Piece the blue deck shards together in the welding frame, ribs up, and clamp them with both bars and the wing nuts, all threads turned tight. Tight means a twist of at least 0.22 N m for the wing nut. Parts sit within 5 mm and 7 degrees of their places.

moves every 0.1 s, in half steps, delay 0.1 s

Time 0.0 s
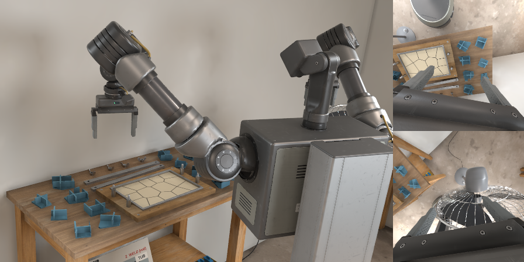C520 R630622696500600500594500535110e617551633 L443632594500600500406500465110e452551532

hold
B504500505
B513500517
B527501534
R492502507 L494504503 B539502550
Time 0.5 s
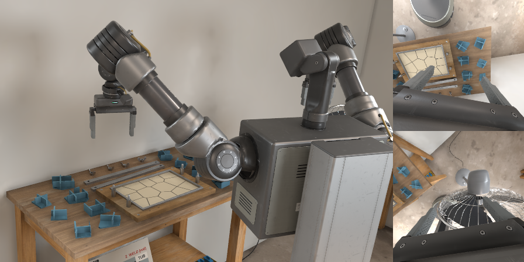C520 R627622698500600500593500537110e614551635 L442632593499600500407500463110e452551532

R488504509 B550503562
R487504507 B555503568
L497502498 B558504571
B557504572
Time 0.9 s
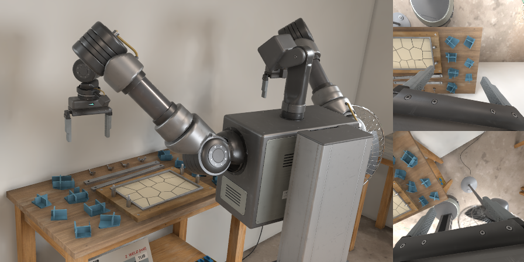C520 R590622720500600500586500551110e588551655 L425632586500600500414500449110e445551526

B552503566
B543502553
L503498499 B533502541
R508498498 B519501525
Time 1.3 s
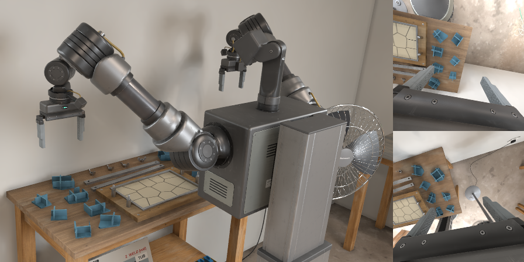C520 R545622736500600500575500566110e556551672 L408633573500600500425500434110e439551518

L507496499
R514494496 L510494499
L509494500
hold
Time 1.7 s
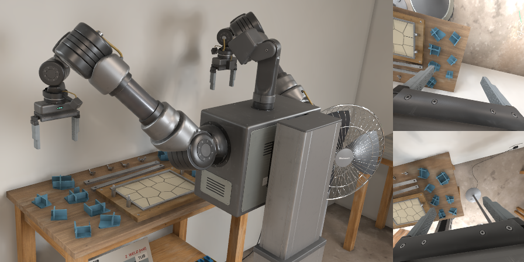C520 R536622738500600500572500569110e548551675 L405632570500600500428500431110e438551517

hold
hold
hold
hold
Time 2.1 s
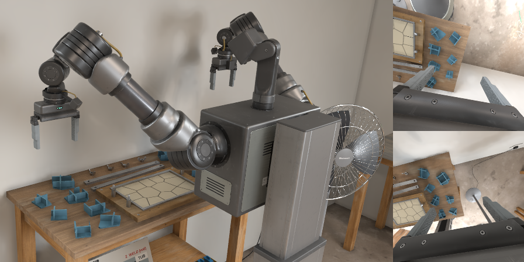C520 R535622738500600500572500570110e548551675 L405633571500600500428500431110e438551517

hold
hold
hold
hold
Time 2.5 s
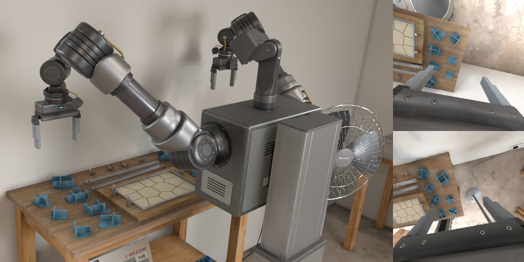C520 R536622738500600500572500570110e548551675 L405632570500600500428500431110e438551517

R504502500
R511504501499502497500
R517510503499502493500
R520516505498504487500
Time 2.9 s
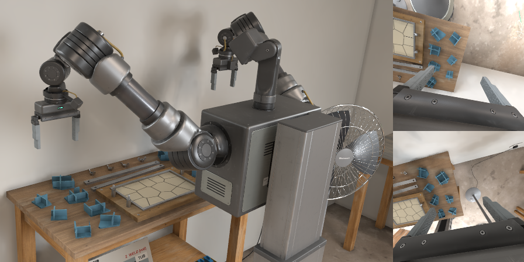C520 R536622738500600500572500569110e548551675 L405632570500600500428500431110e438551517

R528520504497504485500
R534524505496506482500
R543526506497508480500
R550528505498508476500
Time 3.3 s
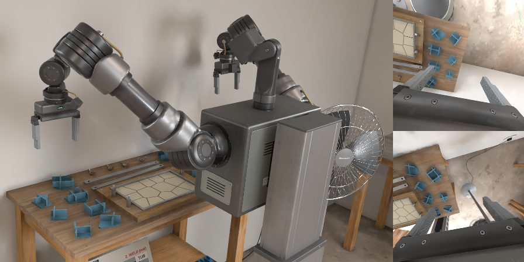C520 R541626739510600498574494567110e546554676 L405632570500600500428500431110e438551517

R555528504497508473500e472538514
R561528502495510468500e470546517
R565526502496512466500e470548517
R569524500496512463500e468550516
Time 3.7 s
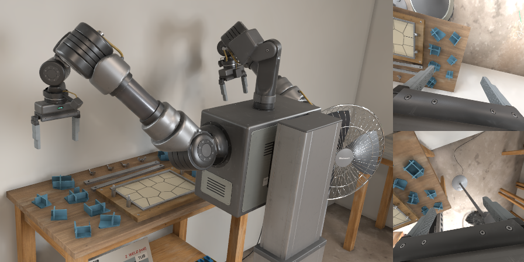C520 R553632740529595494576481562110e541560679 L405632570500600500428500431110e438551517

R574520498495512460500e467556514
R575514496495512456500e467560514
R575508494495512451500e465566513
R573500493496512450500e465572510
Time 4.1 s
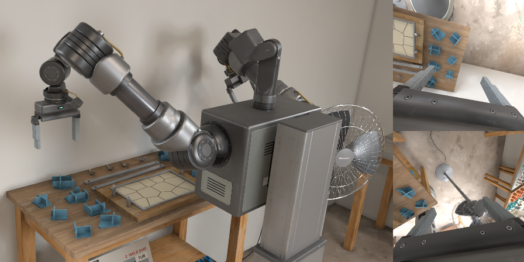C520 R566635740550586489574465558110e535571682 L405632570500600500428500431110e438551517

R571492492498510446500e463580509
R567482492499510444500e466584508
R559470494501510441500e468586505
R547458499506510437500e470590504
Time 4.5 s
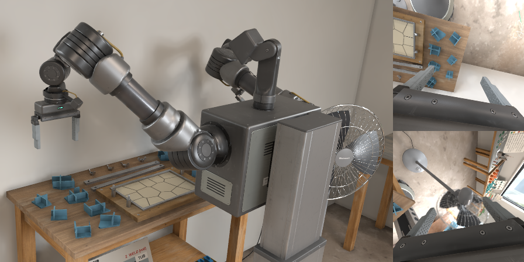C520 R580634738575564483562442553110e528585684 L405632570500600500428500431110e438551517

R532448504511506435500e471596498
R515436511518502432500e474602492
R495428518524496433500
R472422526530492434500
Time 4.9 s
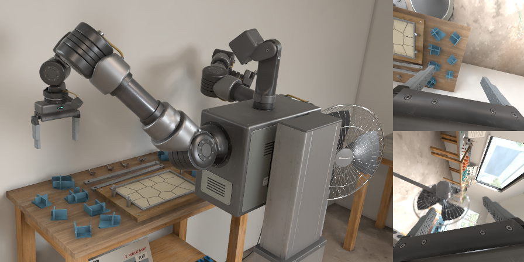C520 R586623739595524482530416545110e523603684 L405632570500600500428500431110e438551517

R449420529534486436500
R427424528536480435500
R406428525539472435500
R385436518543468435500
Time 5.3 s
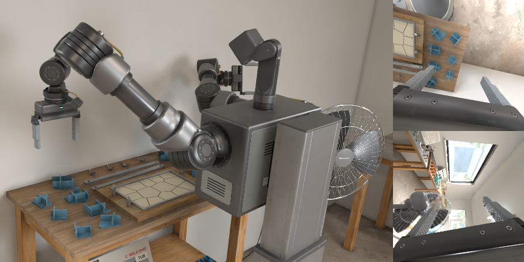C520 R576608744599485493487404524110e520619681 L405632570500600500428500431110e438551517

R367446508549462438500
R357456498557454440500
R356466490565444445500
R373470489574434450500
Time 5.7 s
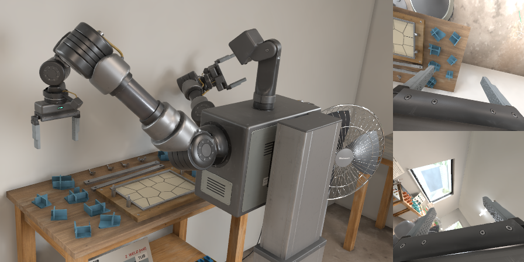C520 R551598745585447506449416483110e519637676 L405632570500600500428500431110e438551517

R396468492582422456500
R427456503587410459500
R455438511589398460500
R475420516584390457500
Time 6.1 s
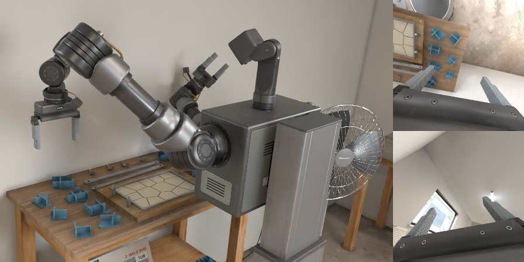C520 R532591744562422508457458420110e525652675 L405632570500600500428500431110e438551517

R485410514571392451500e612558582
R485410506555408446500e624540590
R485418494541430443500e631524590
R485430482530452443500e634512584
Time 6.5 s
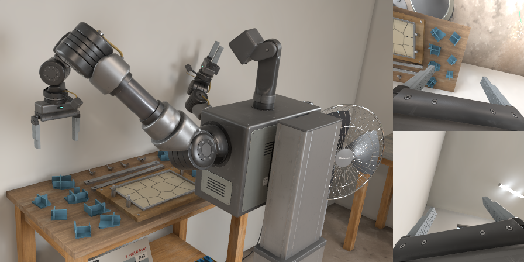C520 R529575746531405500515505401110e543663689 L405632571500600500428500431110e438551517

R490438474525474443500e640496581
R493450468523496446500e641484575
R496460466522510448500e643470569
R493476464520520452500e643460560
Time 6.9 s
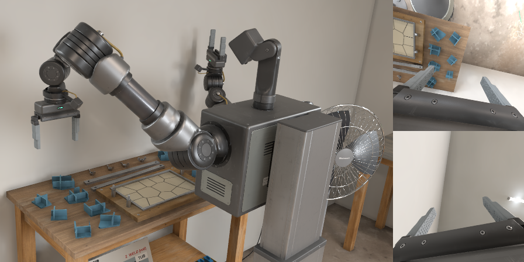C520 R526564740496401486532512406110e569663704 L405632570500600500428500431110e438551517

R484490463521522450500e644452549
R471508461521524446500e642442541
R456528459523522439500e640428533
R441556458522524432500e636418524
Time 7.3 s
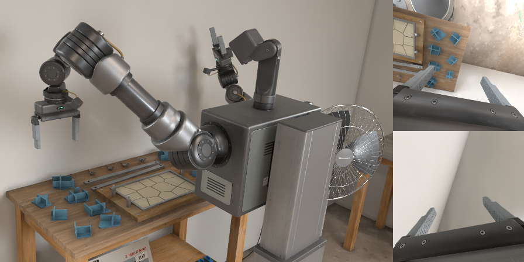C520 R522563733461411477523515404110e595655713 L405632570500600500428500431110e438551517

R430590461524524424500e629406515
R434630467525526415500e626402504
R452664482525526411500e619406493
R483690497522528412500e614414481
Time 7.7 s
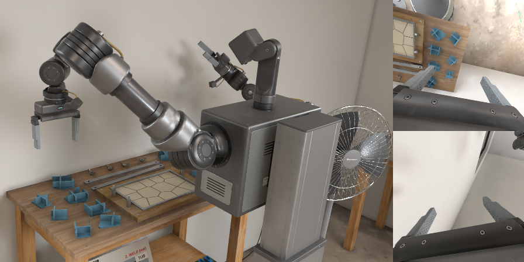C520 R508583726420445475517519403110e619639717 L405632570500600500428500430110e438551517

R521706512521528413500e608424471
R558718519517528416500e606430463
R588718519509526418500e594444459
R601712508497520420500e576456462
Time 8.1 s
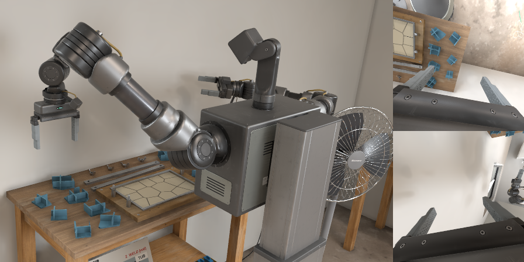C520 R511618728401492486512523403110e640625712 L405632570500600500428500430110e438551517

R592706487476516420500e542474478
R565686466452512422500e502484501
R526648453436514430500e461488524
R498602455436516439500e433482538
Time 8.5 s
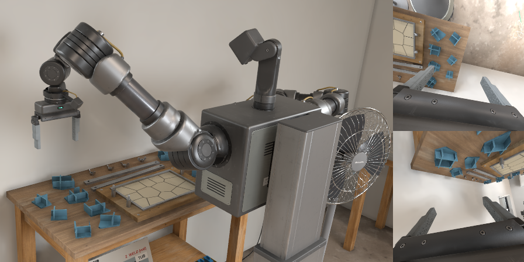C520 R529661725412547492507498400110e649619707 L405632570500600500428500430110e438551517

R481566460444518445500e418476544
R478544465452520450500e416470540
R480532470458524451500e415468537
R482522479465528453500e416466531
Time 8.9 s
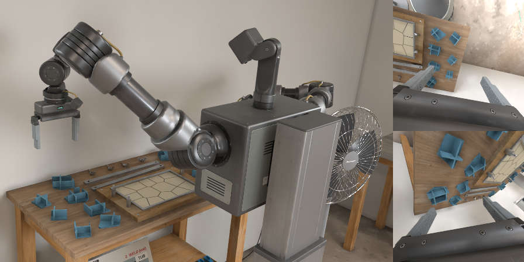C520 R526674717431570481487462408110e636615714 L405632571500600500428500431110e438551517

R486516483471528454500e417462525
R491510488477530455500e419458518
R495504493482532458500e424456512
R499500497489534459500e431458509
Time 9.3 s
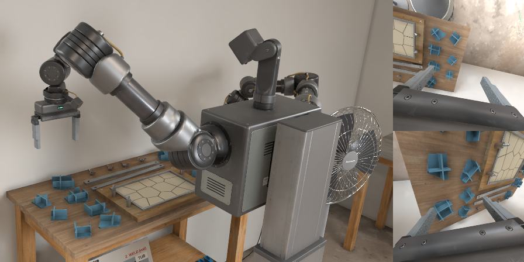C520 R524677715448583477462454420110e620608719 L405632571500600500428500431110e438551517

R504496500492534461500
R507492504496534463500e436454500
R508490507498534467500e442456497
R507486508502532469500e446454495
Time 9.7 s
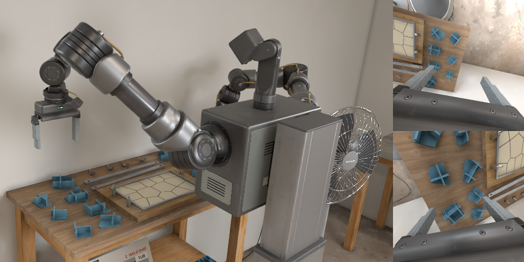C520 R525677715469593482431465437110e608601720 L405632570500600500428500431110e438551517

R509484509502532471500
R510482510506530473500
R510480510507528476500
R510480510507526479500e462466490
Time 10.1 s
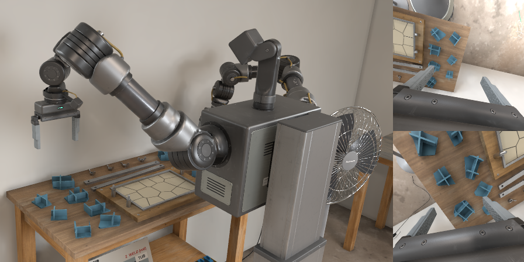C520 R526674717484598489414480453110e598593719 L405632570500600500428500431110e438551517

R508480511507526483500e467466489
R509482509506522485500e472470489
R509484509508520486500e475476491
R508486507507516488500e477480492
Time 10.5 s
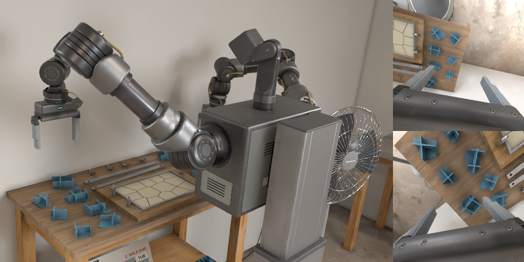C520 R528670719494600495406492468110e592587717 L405632570500600500428500431110e438551517

R505488507507514492500
R504490505504510493500
R503492504503508495500
hold
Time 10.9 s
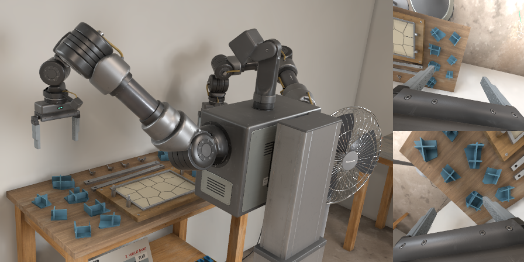C520 R529668720499600499403499476110e589584716 L405632570500600500428500431110e438551517

R500498500
hold
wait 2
L500498496
L497498489
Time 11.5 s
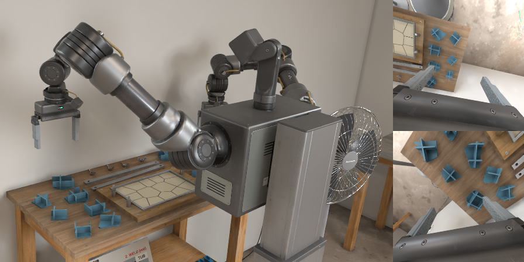C520 R529667720500600500403500477110e588583716 L405632570500600500428500431110e438551517

L496496482502498501500
L494494474503498502500
L495494465506498501500e511502460
L494494458506498501500e514504455
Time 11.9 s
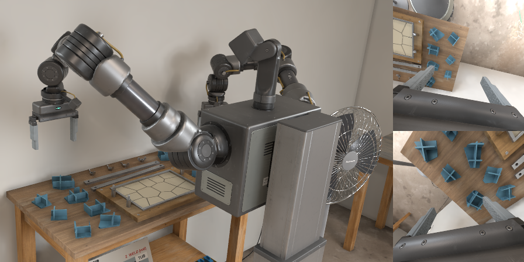C520 R529667720500600500403500477110e588583716 L404631568499600501429500430110e439552514

L494496453506496501500e516506452
L495498447507496499500e515512444
L497500443507498499500e516516438
L501504441510498499500e518522432
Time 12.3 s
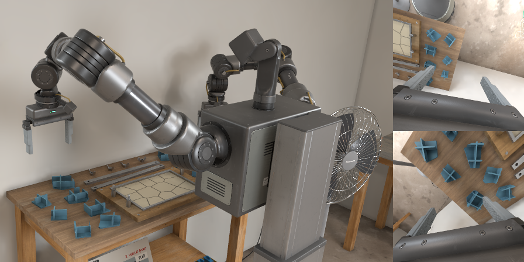C520 R529667720500600500403500477110e588583716 L403631559499600506430503429110e442553504

L504510440510498499500e520528428
L506516441513500498500e518536427
L511524444514502496500e517544425
L515530449515504494500e516552426
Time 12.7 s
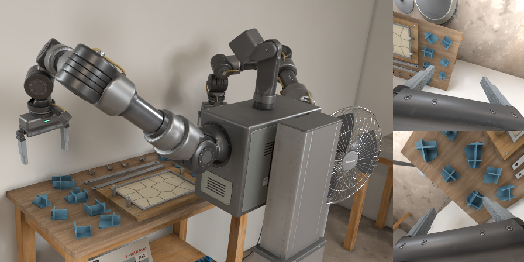C520 R529667720500600500403500477110e588583716 L404633546500599514431510429110e445559490

L519538458516506493500e514558430
L521544466517508494500
L526548478519512495500
L528552491520516493500
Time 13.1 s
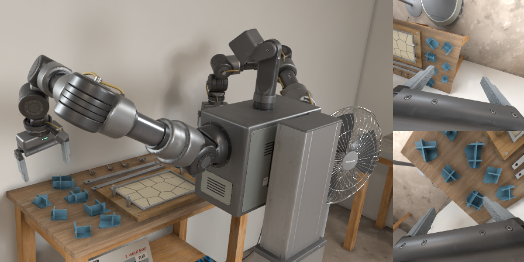C520 R529667720500600500403500477110e588583716 L408641538505597525428521434110e448570476

L532554504520520493500e493582459
L536554518520524493500e488586468
L538552530521528496500e482590479
L538550542521530496500e476588489
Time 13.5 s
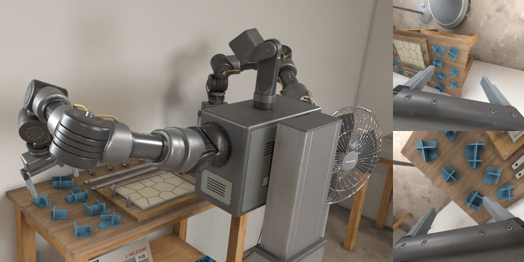C520 R529667720500600500403500477110e588583716 L414651539513592537421533448110e447586467

L540544552520534497500e469582501
L542540560519538499500e463580513
L543532566517540503500e459570523
L545526571518542505500e456564533
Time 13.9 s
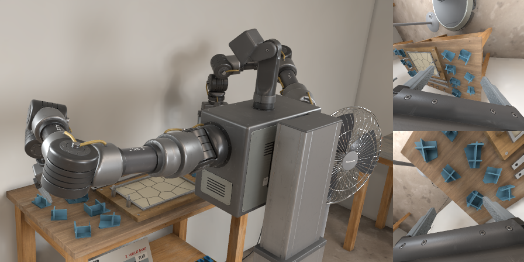C520 R529667720500600500403500477110e588583716 L421659548523587544413539469110e442602467

L545518571517544507500e454554541
L545512571516546509500
L542506567513546510500
L542500565511546513500e453520559
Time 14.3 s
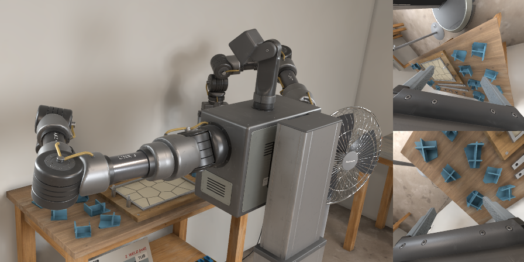C520 R529667720500600500403500477110e588583716 L430663563533583545407535504110e433613474

L538496558509546517500e457504561
Re500498500 L534494549508544518500e460488558
L533492544505544519500e462484559
L530488537503542520500e466478561
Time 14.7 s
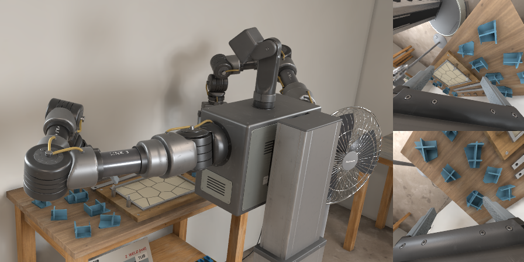C520 R529667720500600500403500477110e588583716 L437662574537584539409524534110e424615486

L524488532503540520500e474468559
L519488524500536521500e478460552
L514488519500534521500e482458548
L513486514497530521500e485458547
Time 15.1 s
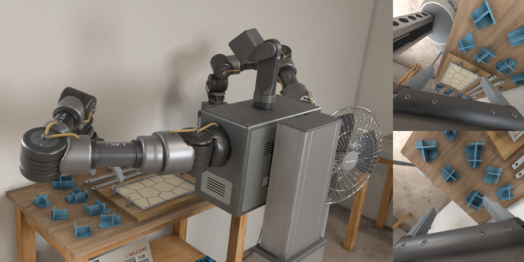C520 R529667720500600500403500477110e588583716 L442660580534589530419512557110e419609497

L508488511498528520500e490458538
L505488507496526519500e492458535
L501488503497522517500e498460529
L500488500496518516500e500460525
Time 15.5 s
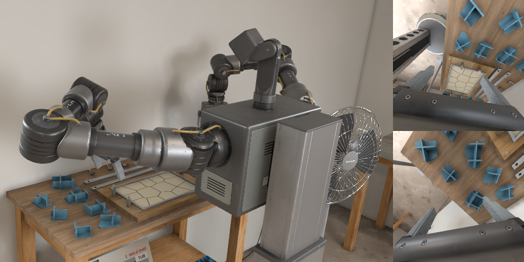C520 R529667720500600500403500477110e588583716 L443658582527593523430503571110e417601505

L498490499497516514500e501466519
L498492499496514511500e501470519
L498492499497510510500e501476514
L498492499498508508500e501480510
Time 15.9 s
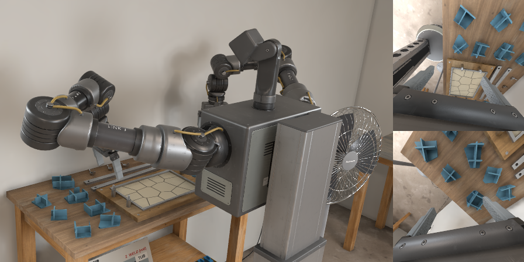C520 R529667720500600500403500477110e588583716 L443656582522596519437499578110e417594509

L498496499499506506500e502488505
hold
hold
hold
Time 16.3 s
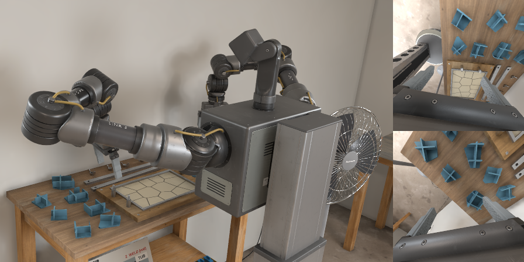C520 R529667720500600500403500477110e588583716 L442655582518597517441497580110e417592510

hold
R499500497500490500460e497486496 L491500504501508503460e503490504
R498500492500472500460e494476490 L476502510502518505460e503480511
R491500479500440500460 L442514522502542513460e502468529
R485500466500408500500 L406532532502564517460e501462547
